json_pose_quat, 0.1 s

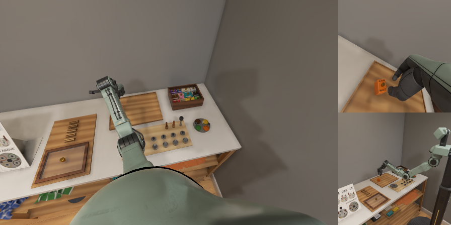R 826 102 127, 1 2 -100, 97 -24 0, 10, tips 20 35 148, 21 76 149, 8 52 89, -14 48 79. Base. Head -19 52. Camera 102 -25 786, 59 -20 -78, -33 -95 0
{"arm": {"position": [0.826, 0.102, 0.127], "rotation": [0.005, -0.789, -0.614, -0.010], "gripper": 0.010, "thumb": [0.020, 0.035, 0.148], "index": [0.021, 0.076, 0.149], "middle": [0.008, 0.052, 0.089], "ring": [-0.014, 0.048, 0.079]}, "base": [0.000, 0.000, 0.000], "head": [-0.333, 0.899]}

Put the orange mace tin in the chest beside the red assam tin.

{"arm": {"position": [0.827, 0.095, 0.106], "rotation": [0.041, -0.817, -0.572, -0.061], "gripper": 0.014, "thumb": [0.019, 0.033, 0.149], "index": [0.020, 0.079, 0.149], "middle": [0.008, 0.053, 0.090], "ring": [-0.014, 0.048, 0.080]}}
